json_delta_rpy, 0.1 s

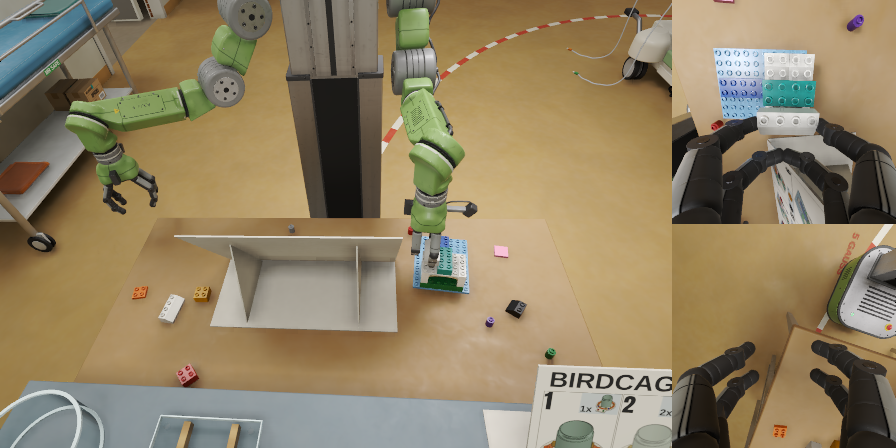R 270 -523 90, 0 0 -100, -34 94 0, 62, tips 19 -39 146, 18 39 147, -18 39 147, -18 -38 147. L 436 224 110, 0 0 -100, 99 -11 0, 57, tips 18 40 146, 18 -33 146, -18 -6 140, -18 5 140. Base. Camera 1011 117 802, -68 -10 -73, -7 100 -7

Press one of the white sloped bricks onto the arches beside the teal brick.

{"left": {"position": {"x": 0.1, "y": -1.2, "z": -1.7}, "rotation": {"roll": 0.4, "pitch": -0.3, "yaw": 0.0}, "grip": 0.34}}
